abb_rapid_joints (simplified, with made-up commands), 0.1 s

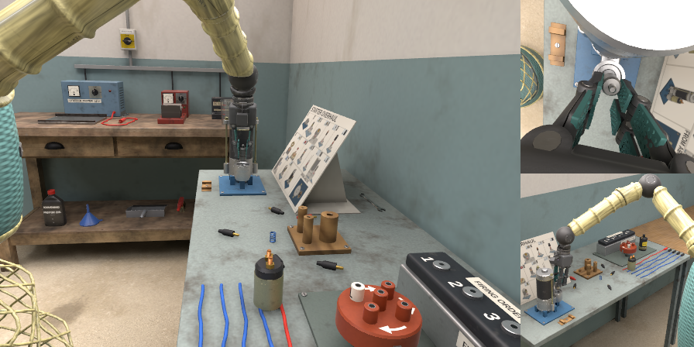R joints 130 28 41 99 -54 -55 -11, 784 -115 142, 8 12 -99, 84 -54 0, 22. Torso joints 565. Base. Camera 243 -1064 392, 52 81 -29, 85 -53 3
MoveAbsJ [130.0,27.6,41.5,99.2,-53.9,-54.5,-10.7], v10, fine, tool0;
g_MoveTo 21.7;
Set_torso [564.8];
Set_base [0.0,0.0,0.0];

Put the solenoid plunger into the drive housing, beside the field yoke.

MoveAbsJ [129.9,27.5,41.4,99.2,-54.0,-54.3,-10.7], v20, fine, tool0;
g_MoveTo 0.2;
Set_base [0.1,0.0,0.0];
